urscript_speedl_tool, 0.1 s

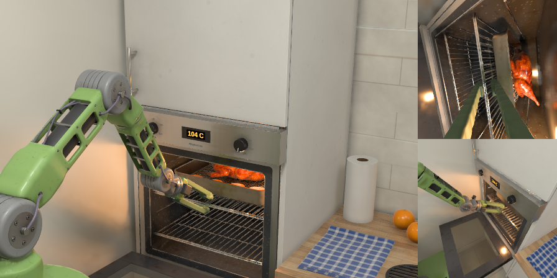R -13 790 1882, 44 55 71, 29 -84 46, 23. Camera 788, 0 29 96, 100 0 0

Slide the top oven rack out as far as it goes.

speedl(in_tool([0.002, -0.047, -0.067, 0.00, 0.00, 0.00]), a=5)
rq_move(254)
